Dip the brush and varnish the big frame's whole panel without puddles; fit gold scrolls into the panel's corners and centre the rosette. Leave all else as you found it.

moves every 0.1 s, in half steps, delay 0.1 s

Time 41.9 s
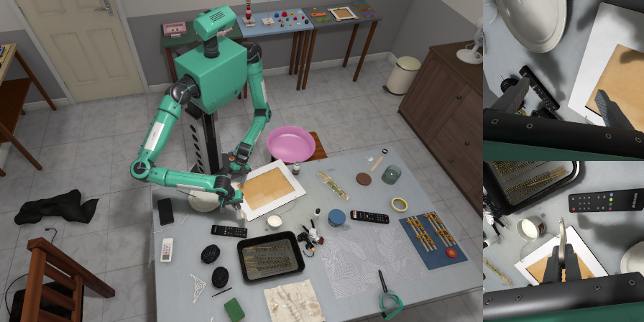C553 R495830425533595499405533503006e387775446 L488859479476582448578549539100e530832597

L506496508499500502500 B487543543
B484552552
B482555556
B483553554
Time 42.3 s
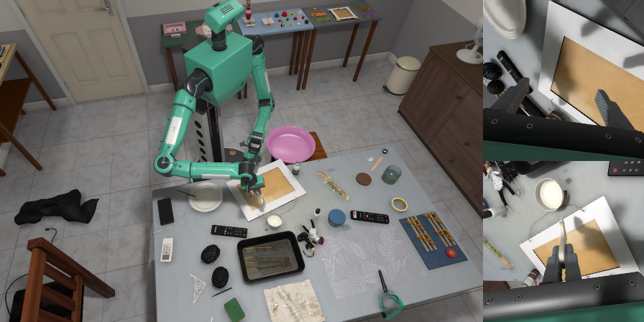C553 R528829454532595503406532489006e417775457 L514859506482581444571550550100e538832627

B486546548
B490534536
B494519521
hold
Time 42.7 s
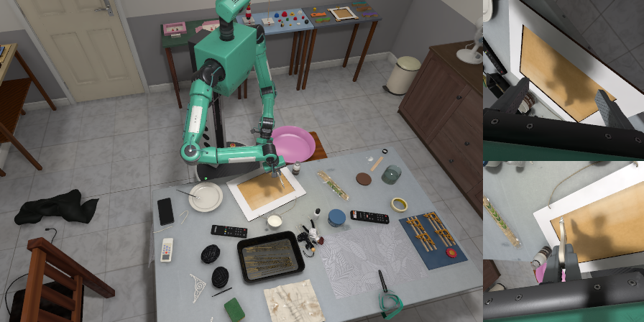C553 R549829477531595506407532479006e438775469 L530859527488581442566550557100e540831649

hold
hold
hold
hold
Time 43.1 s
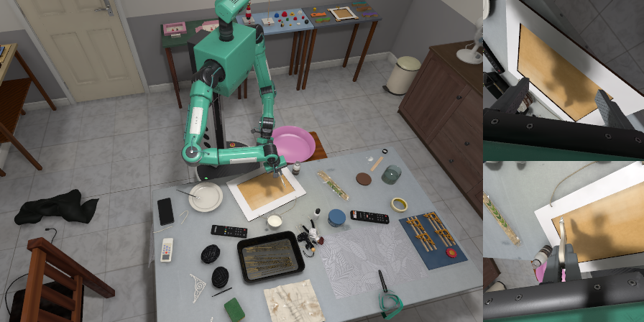C553 R548830475532595507408532479006e438775468 L529859525489581443566549557100e540831649

hold
hold
hold
hold
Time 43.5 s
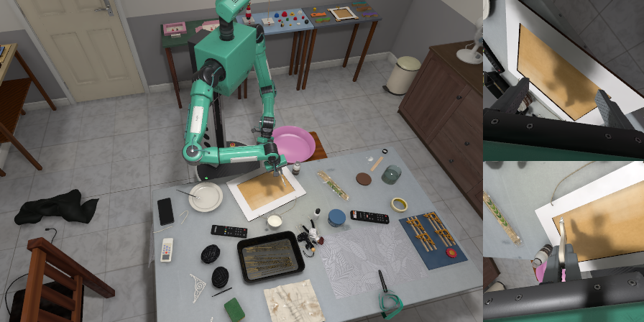C553 R549830476531595507408532479006e438775469 L529859526489581443566549557100e540832649

hold
L500506500502502494500
L501516498505504487500
L501530492506508477500
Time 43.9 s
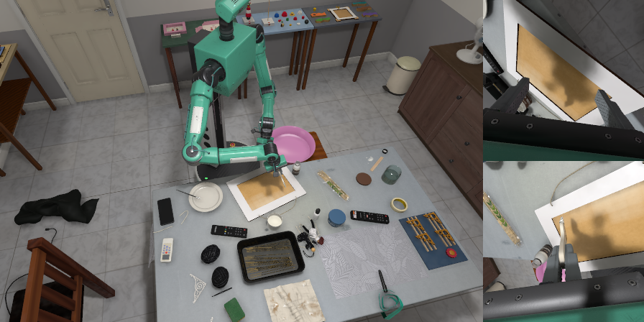C553 R549830476531595507408532479006e438775468 L529861526491583444568546557100e540831648

L500540487508512469500e548474464
L499544485510514465500e593450445
L503546486512512464500e607432429
L502550488512512466500e585426417
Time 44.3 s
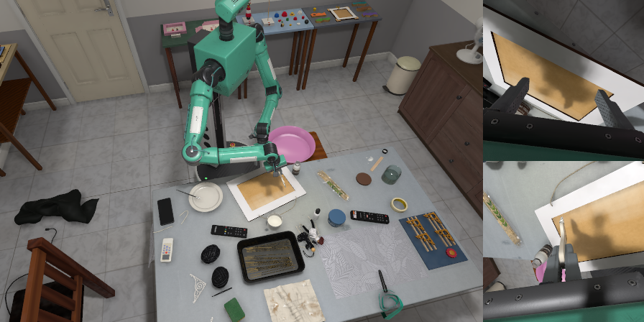C553 R549830476531595507408532479006e438775468 L529870522507587451582524553100e555823638

L501548490512514466500e556428416
L503544492510512472500e530442426
L500536494506508477500e510460440
L499530497e500480464
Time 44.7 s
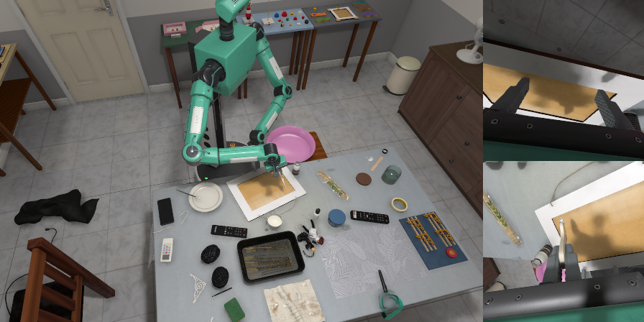C553 R549830476531595507408532479006e438775468 L530880520522587455588502547100e563811623

L500524500501502496500e496492482
L497520501500504500500e499494489
L495514502500506500500e502490488
L489508502500510500500e507484486
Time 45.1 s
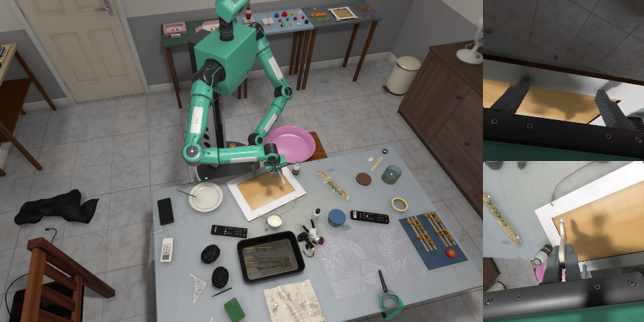C553 R549829476531595507408532479006e438775468 L530884519523586455589500545100e563809620

L487508500502514501500e509484486
L487508500502516501500e506488489
L487508500502514501500e502494494
L487508502502514501500e502496494
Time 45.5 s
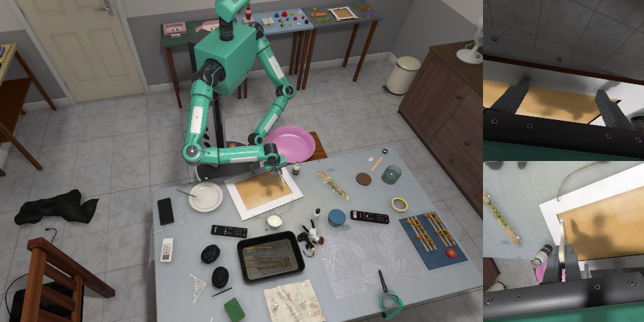C553 R549830476531595507408532479006e438775469 L528884519519586453593500537100e565806618

L485508501502516501500
L485508501502516501500
L487508502500516500500
L489510501500516500500
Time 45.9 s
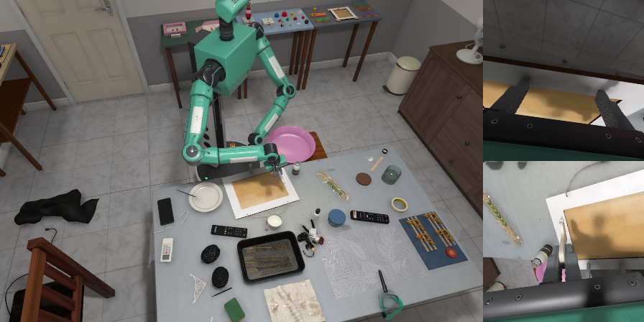C553 R549830476531595507408532479006e438775468 L525884518514586451596500527100e566804617

L491512501502514501500
L493516502
L497520503
hold
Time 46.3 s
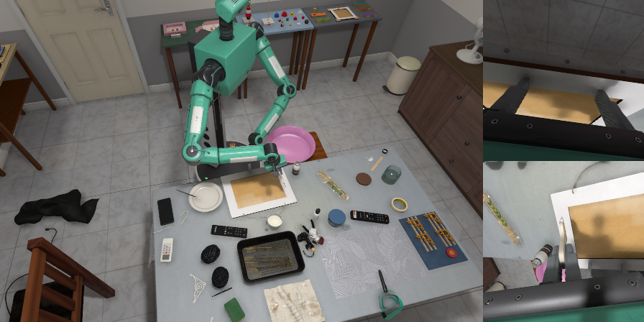C553 R549829476531595507408532479006e438775468 L524884518512586451598500522100e566804616

L498520506
hold
hold
R501520503 L498524506
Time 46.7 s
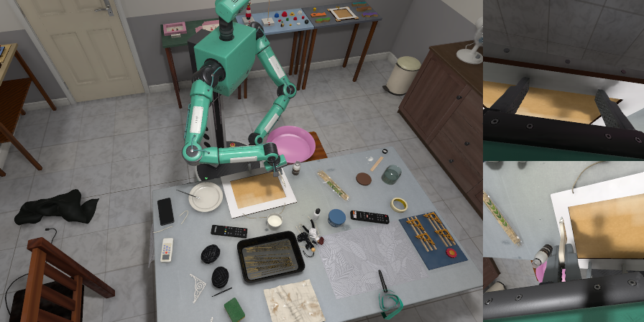C553 R549830476531595507408532479006e438775469 L524884518512586450598500522100e567804616

R503542503500498500500 L498528506
R504568501
R504582499500498500500
R506588502500498500500
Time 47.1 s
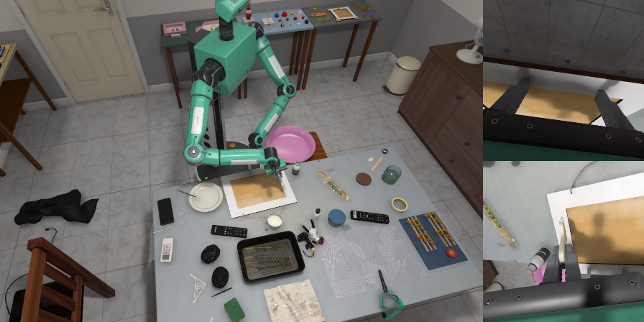C553 R549842476531595508408532478006e440780471 L524884518512586450598500522100e566804616

R504584501499496497500
R502562501
R492540499
R474518495
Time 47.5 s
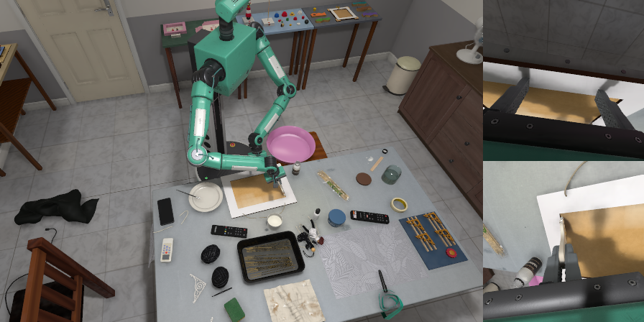C553 R550856476532594508409533476006e441786473 L524884518512586450598500522100e566804616

R451510488
R434508484
R426506481
R425506483
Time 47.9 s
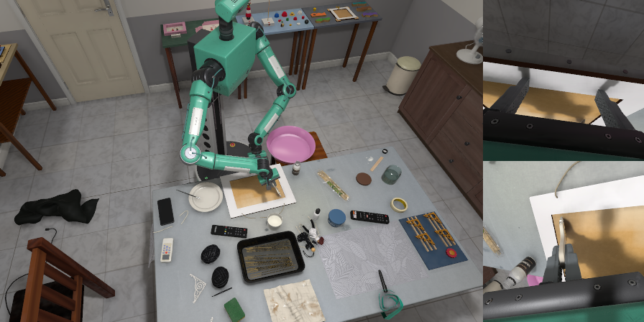C553 R539856473535593508410536476006e430781472 L523884518511586450598500521100e566804616

R425506483
R425506483 L504528506504500501500
R426506481
R427506484
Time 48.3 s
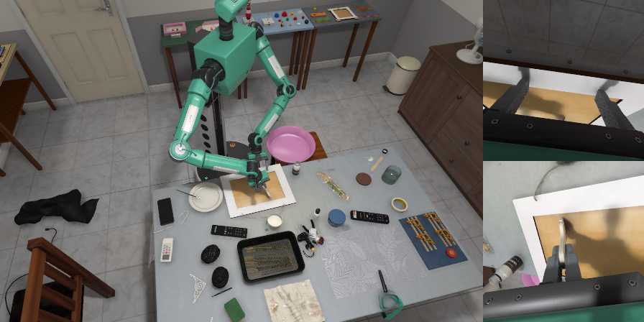C553 R525856470536593508410537476006e419772471 L523884517511586450598500521100e566804616

R429506484
R437506485
R449506489
R468506493
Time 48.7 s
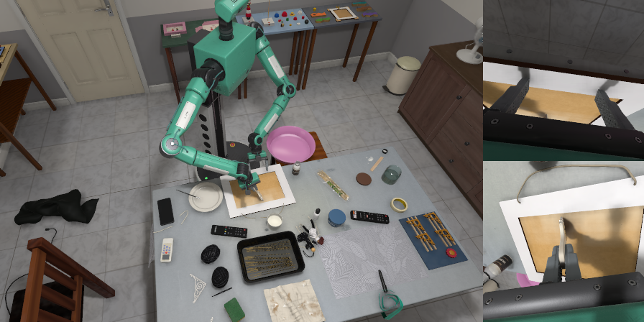C553 R514856467536593508410537476006e412764471 L523884517511586450598500521100e566804616

hold
hold
hold
R504504501498502518500
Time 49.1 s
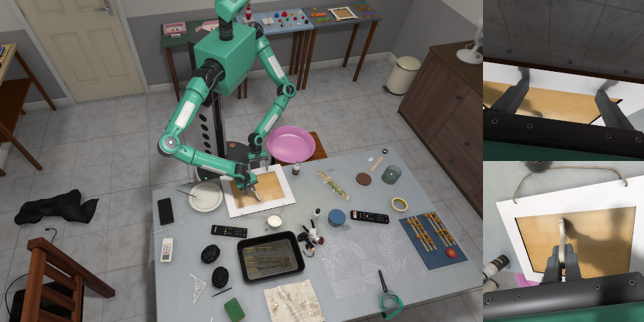C553 R513856466535593508410536476006e411763471 L523884517511586450598500521100e566804616

R513500505495502528500
R525500508492502537500
R533500509492500542500
R539502509491500544500e592558496
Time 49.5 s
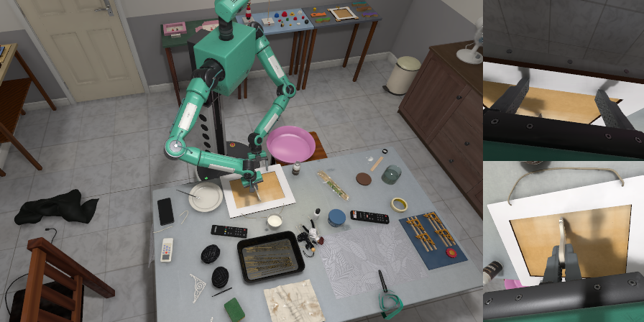C553 R518855468515599503404515476006e422772471 L523884517511586450598500520100e566804616

R541506510492502542500
R541508510491502539500
R540512512492500537500
R541514510492500537500
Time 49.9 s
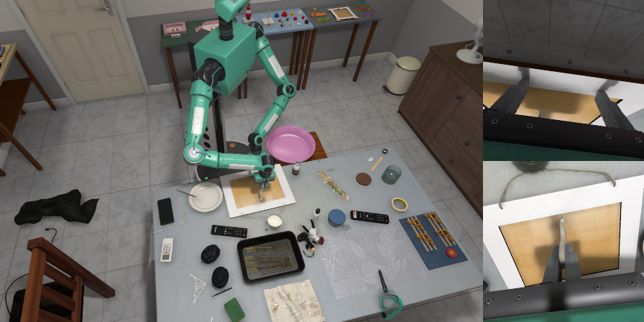C553 R527855470486599496404485477006e444782471 L523884517511586450598500520100e566803616

R543516510493502533500
R545514509495502521500
R552510509
R562506511501498496500
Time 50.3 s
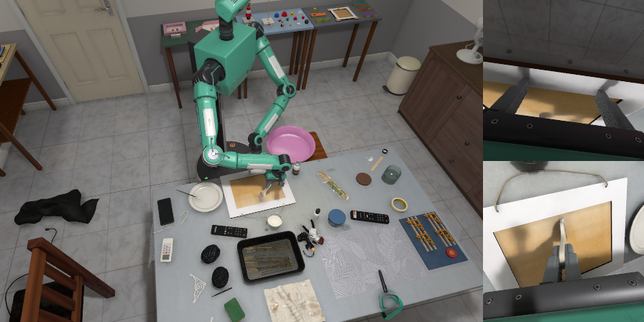C553 R535856471466594491409465480006e463787475 L524884517511586450598500521100e566803616

R571506516
R574504519
R576504520
R574504519
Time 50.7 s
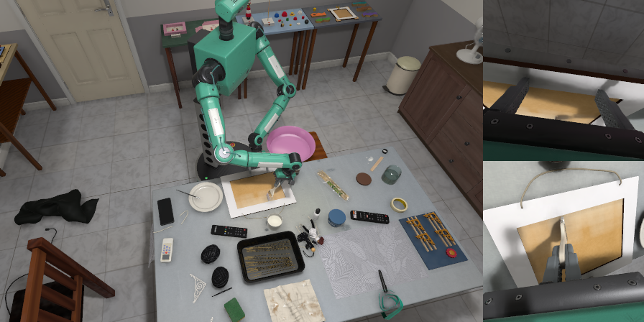C553 R549856474465593491409464479006e477789479 L524884517511586450598500521100e566804616

R574504519
R574504519
R573504521
R564506518
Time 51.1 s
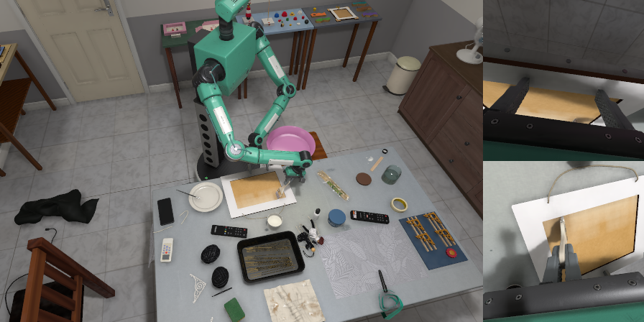C553 R563856478465593491409464479006e491789485 L524884517512586450598500522100e566804616

R551504513
R529504508
hold
hold
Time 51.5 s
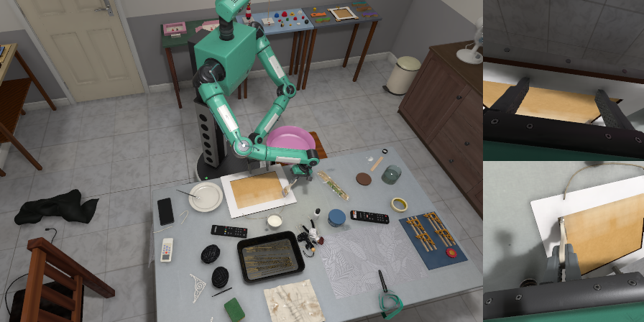C553 R569856479465593491409464479006e497788488 L524884517512586450598500522100e566804616

R500492500
R496474499
R481442487501496490500
R471416480500494487500
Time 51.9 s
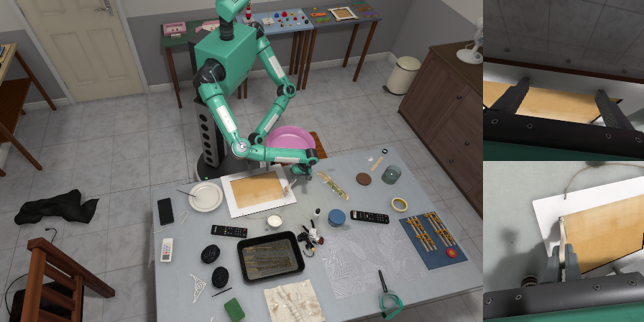C553 R568851479470595491408469477006e492787484 L524884517512586450598500522100e566804616

R464404471499492483500
R461406466499490483500
R457426454499490483500
R453450440499490483500
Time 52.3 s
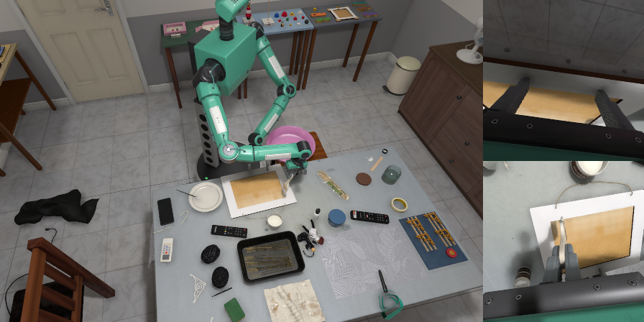C553 R560832471484598489406481471006e476779474 L524884517512586450598500522100e566804616

R447476425500490481500
R443492413502490482500
R441502408502490482500
R441504406500490481500
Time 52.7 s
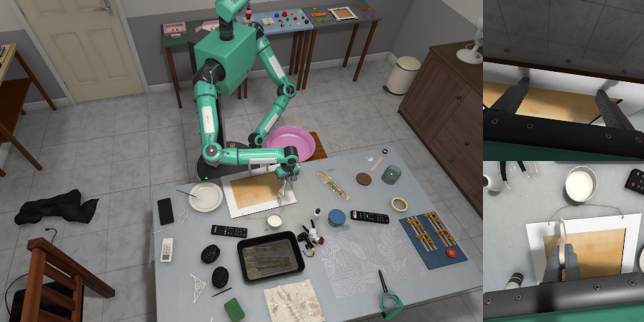C553 R548830454498599489407494464006e457774468 L524884517512586450598500522100e566804616

R442506408500490481500
R446506412499492483500
R456504430500494487500
R471502454499494489500
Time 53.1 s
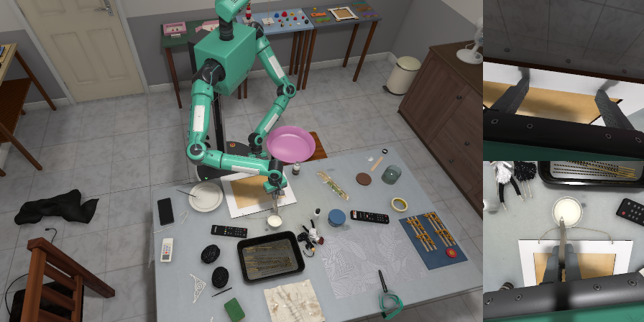C553 R537831436510599489409505459006e442770466 L524884517512586450598500522100e566804616

R486500478
hold
R500500500
hold
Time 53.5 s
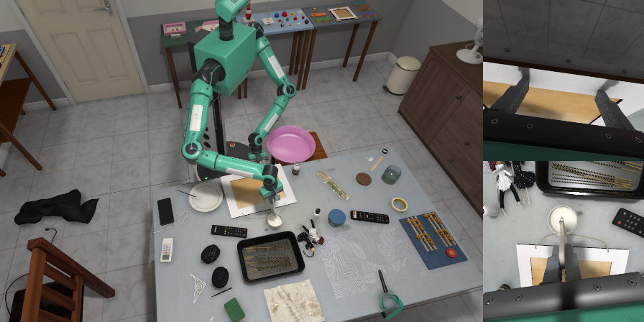C553 R536831433513599489410507457006e440769466 L524884517512586450598500522100e566804616

hold
hold
hold
R502500501
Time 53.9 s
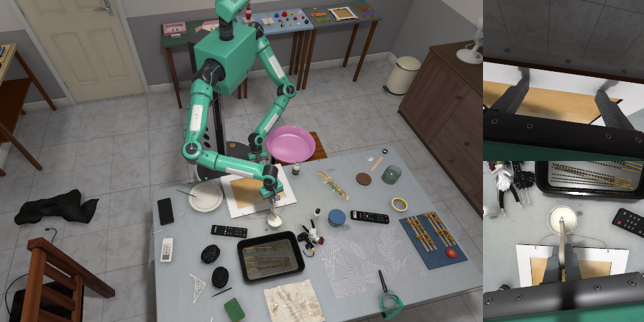C553 R536831433513599489410507457006e440769466 L524884517512586450598500522100e566804616

hold
hold
hold
R507524498
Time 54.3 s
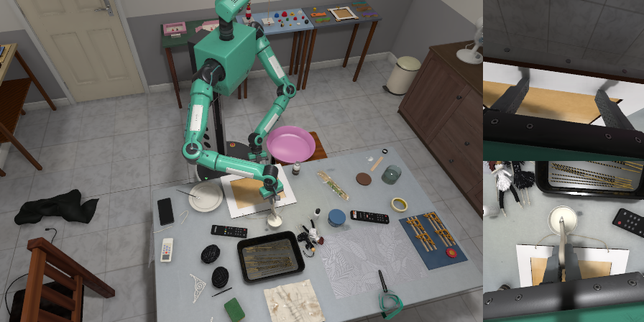C553 R536831433513599489410507457006e440769466 L524884517512586450598500522100e566804616

R514548496
R513562498
R507560498
R503556499
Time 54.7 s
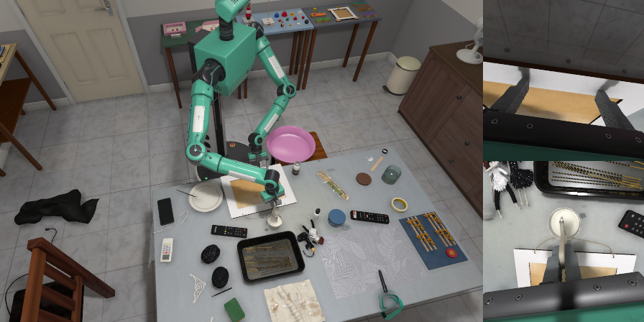C553 R538842432513599490410507457006e444774468 L524884517512586450598500522100e566804616

R503548499
R502530501
R500508500
R500482500
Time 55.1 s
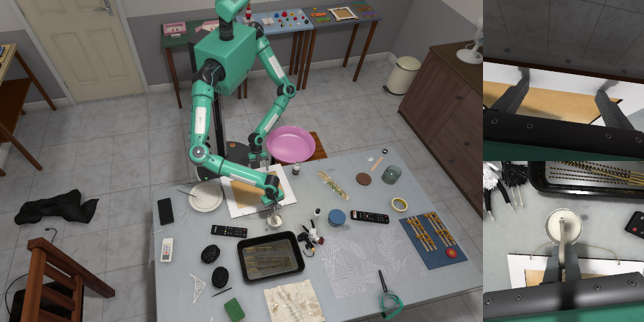C553 R538849432513599489410507457006e445777469 L524884517512586450598500522100e566804616

R499464502
R499450502
R499444502
R499446502
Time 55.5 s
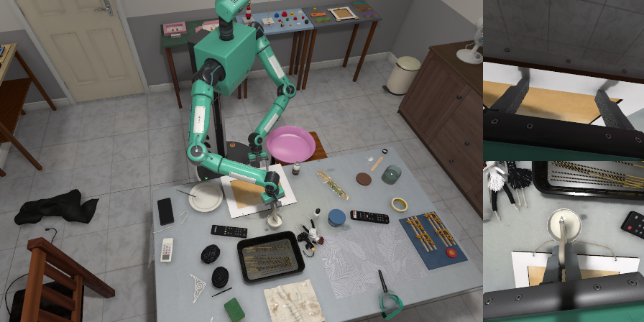C553 R538840432513599489410507457006e444774467 L524884517512586450598500522100e566804616

R500456500
R500474500
hold
R499498502
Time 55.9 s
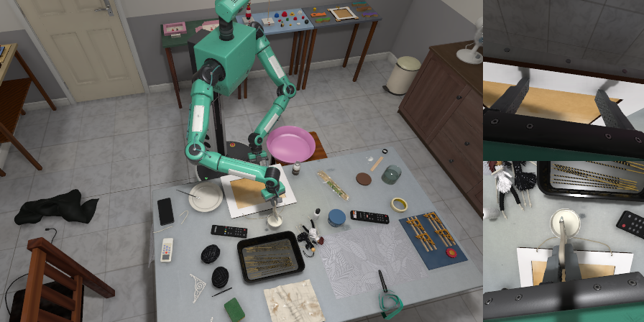C553 R538834432513599489410507457006e443772467 L524884517512586450598500522100e566804616

hold
hold
hold
hold
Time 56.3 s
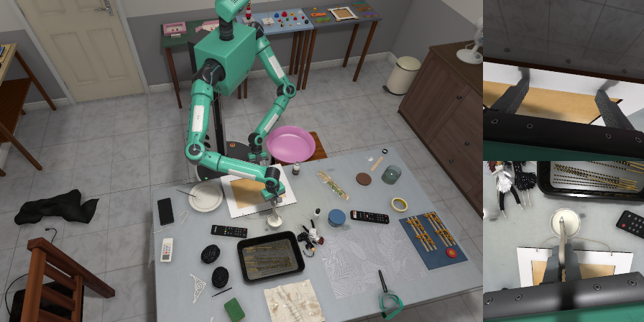C553 R538834432513599489410507457006e443771467 L524884517512586450598500522100e566804616

hold
hold
hold
hold
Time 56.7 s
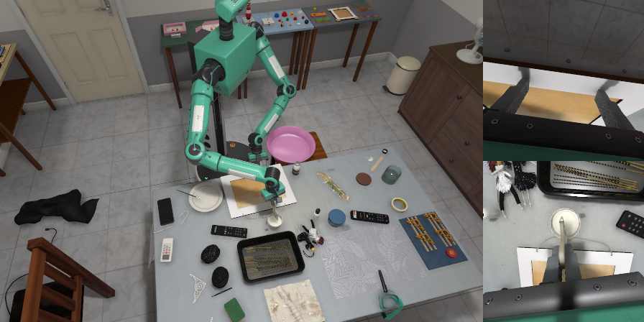C553 R538834432513599489410507457006e443771467 L524884517512586450598500522100e566804616

hold
hold
R500498500
hold
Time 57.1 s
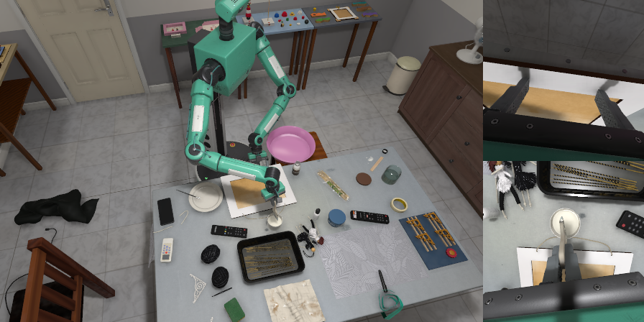C553 R538834432513599489410507457006e443771467 L524884517512586450598500522100e566804616

hold
R499498502
R499496502
hold
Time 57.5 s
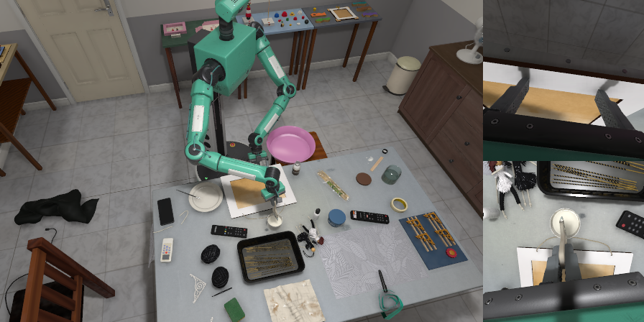C553 R538834432513599489410507457006e443771467 L524884517512586450598500522100e566804616

hold
R500498500
hold
hold
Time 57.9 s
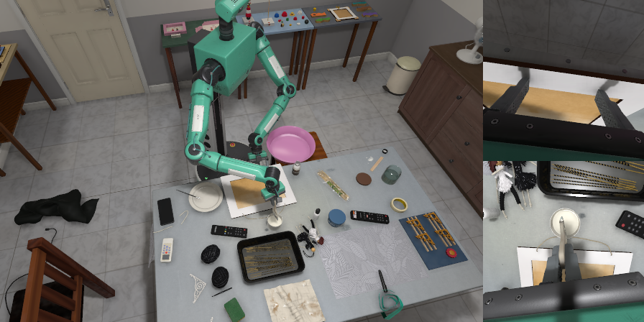C553 R538833432513599489410507457006e443771467 L524884517512586450598500522100e566804616

R500498500
hold
hold
R499498502
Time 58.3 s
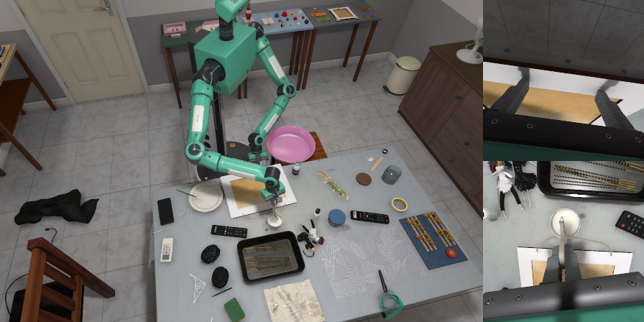C553 R538833432513599489410507457006e443771467 L524884517512586450598500522100e566804616

hold
R499496502
hold
hold
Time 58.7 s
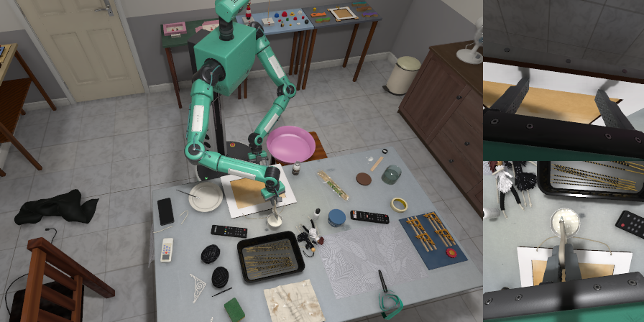C553 R538833432513599489410507457006e442771467 L524884517512586450598500522100e566804616

R502498507
R506496519503502499500
R514494553506506496500
R521492587509508492500
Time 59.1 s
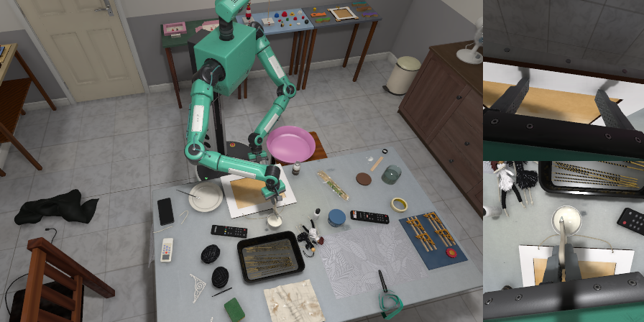C553 R539832437514599491409509459006e442771467 L524884517512586450598500522100e566804616

R525492606511508491500
R526492608514508490500
R525494606514508490500
R524498603512508489500
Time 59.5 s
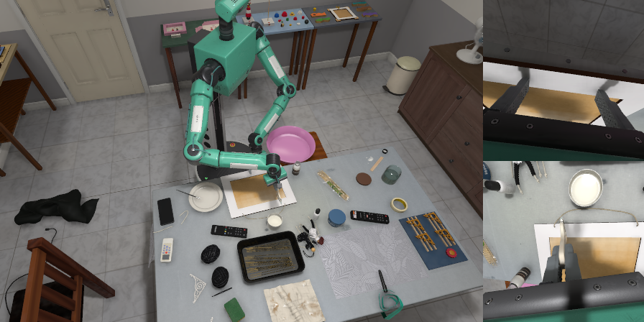C553 R545831459521598498408519465006e441774468 L524884517512586450598500522100e566804616

R520516591512508489500
R515542575511508491500
R509572554511508491500
R504590537511508491500
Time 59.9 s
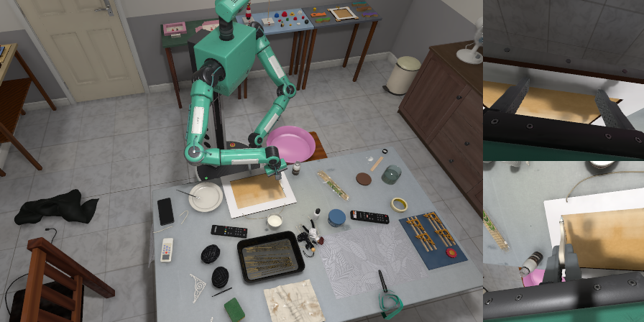C553 R548839474527596504408527473006e440780470 L524884517512586450598500522100e566804616

R499582523509506492500
R499558516504504493500
R499528508501502496500
hold
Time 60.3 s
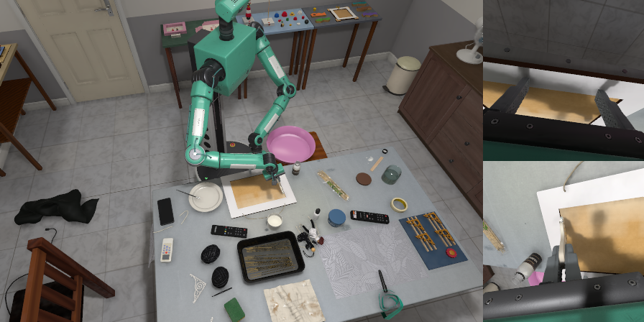C553 R548852478532595508408533477006e439785473 L524884517512586450598500522100e566804616

hold
hold
hold
R504516501
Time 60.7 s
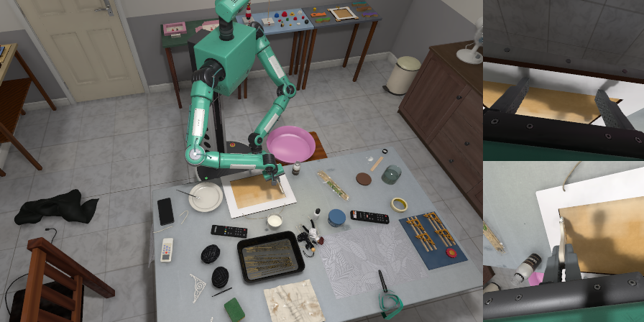C553 R548852478532595508408533477006e439785473 L524884517512586450598500522100e566804616

R504530501
R490530499
R470516494
R445512488
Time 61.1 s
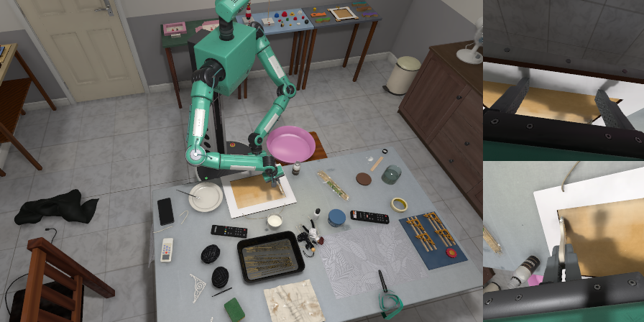C553 R547856477534594508409535477006e437786474 L524884517512586450598500522100e566804616

R430510482
R425508483
R424508487
R424508495
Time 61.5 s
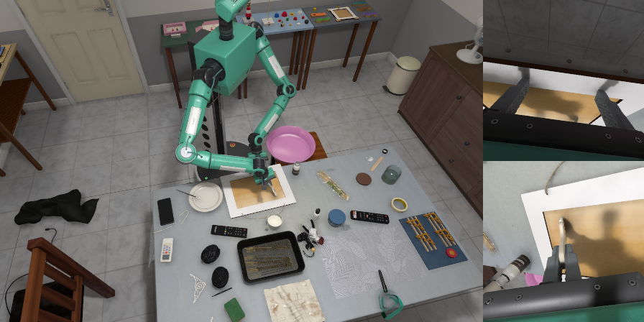C553 R534856474535593508409536477006e425779473 L524884517511586449598500521100e566803616

R422508499
R422508501
R422506501
R423506501
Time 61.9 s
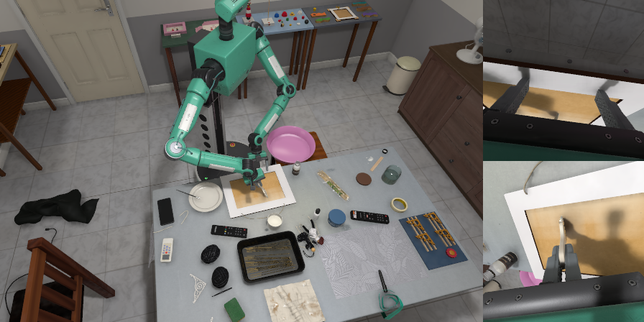C553 R519856474536593508410536478006e414769472 L523884517511586450598500521100e566803616

R423506497
R425508489
R425508485
R425506483
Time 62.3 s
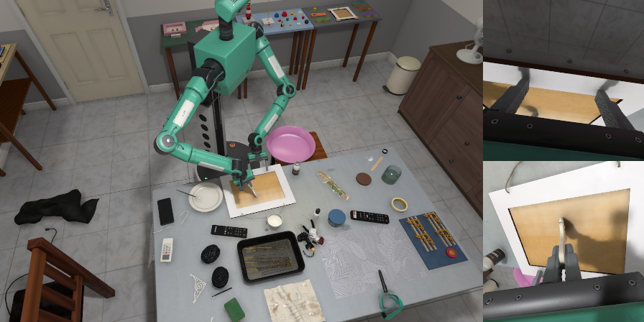C553 R505856472535593508410536477006e407757472 L523884517511586449598500521100e566803616

R423508484499500508500
R424506482
R424506482
R424506482
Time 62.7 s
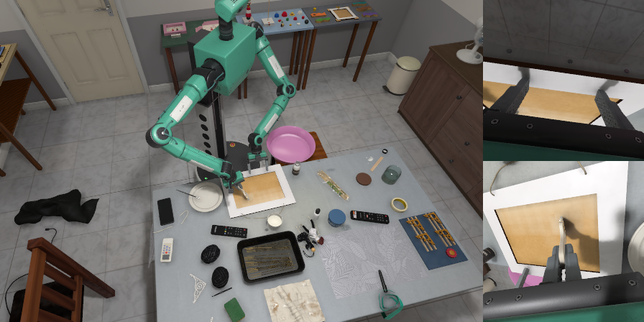C553 R491856469535593508410536477006e403744472 L523884517511586449598500521100e566803616

R425508483
R436506484
R447506488
R467506493
